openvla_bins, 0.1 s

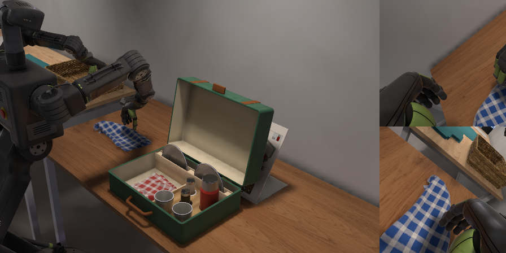R -272 -8 2059, -2 89 46, -66 -36 66, 50, tips 15 14 125, 21 80 125, 4 79 125, -13 80 121, -28 82 109. L -414 -202 2072, -2 88 47, -73 31 -61, 50, tips 15 -14 124, 21 -79 125, 4 -80 125, -13 -80 121, -28 -82 109. Base. Camera 1021, 1 -89 -46

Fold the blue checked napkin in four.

128 129 129 128 128 128 133 128 128 128 128 128 128 128 128 128 128 128 128 128 128 128 128 128 128 128 128 128 135 128 128 128 128 128 128 128 128 128 128 128 128 128 128 128 128 128 128
